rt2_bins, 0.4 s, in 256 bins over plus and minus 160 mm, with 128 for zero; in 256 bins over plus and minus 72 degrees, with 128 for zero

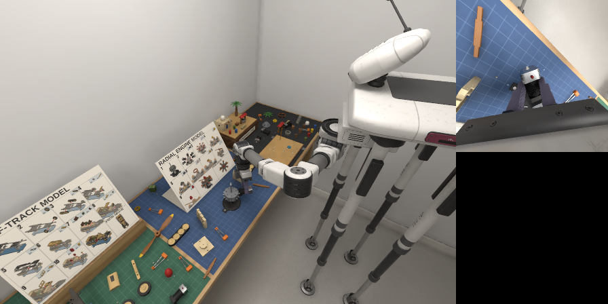R 583 178 79, -19 28 -94, -55 76 34, 27. Base. Camera 365 892 965, 30 -70 -65, -93 -36 -3

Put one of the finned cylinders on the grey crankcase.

0 134 132 128 128 128 128 204 128 128 128
